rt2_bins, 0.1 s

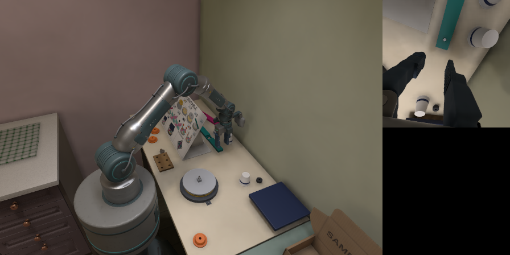R 588 318 87, 10 3 -99, 94 32 10, 45. Base. Camera 216 -713 1022, 13 78 -61, 99 -16 0

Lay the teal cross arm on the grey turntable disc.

0 123 145 125 128 128 126 127 128 128 128
